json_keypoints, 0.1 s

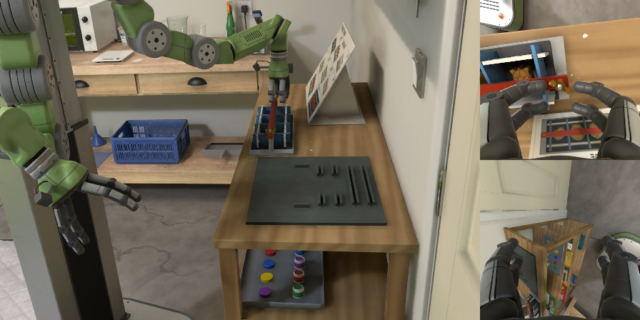R 335 -312 129, 56 22 -80, -73 -32 -60, 126, tips 18 -74 147, 18 74 147, -18 74 147, -18 -74 147. L 358 641 63, -1 0 -100, -15 99 0, 36, tips 18 26 131, 18 -26 130, -18 -26 131, -18 26 131. Base. Camera 937 -977 640, -38 82 -42, 92 39 -6
{"right": {"points": [267.7, -337.5, 224.9, 388.4, -288.0, 172.7, 281.5, -335.1, 85.1], "thumb": [18.4, -73.8, 146.7], "index": [18.4, 73.7, 146.7], "middle": [-18.4, 73.7, 146.7], "ring": [-18.4, -73.6, 146.7]}, "left": {"points": [359.2, 641.2, 182.6, 354.1, 668.6, 62.6, 362.6, 613.3, 62.6], "thumb": [18.3, 25.9, 130.6], "index": [18.4, -26.1, 130.4], "middle": [-18.4, -25.8, 130.8], "ring": [-18.4, 26.2, 130.8]}, "base": [0.0, 0.0, 0.000]}

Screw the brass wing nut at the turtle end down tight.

{"right": {"points": [267.6, -337.8, 224.9, 388.3, -288.2, 172.7, 281.3, -335.2, 85.1], "index": [18.4, 73.6, 146.7]}, "left": {"points": [355.3, 649.5, 182.9, 337.6, 671.0, 62.9, 371.5, 626.3, 63.0], "index": [18.4, -26.6, 130.3], "middle": [-18.4, -25.3, 130.8], "ring": [-18.4, 25.6, 130.8]}, "base": [0.1, 0.0, 0.000]}
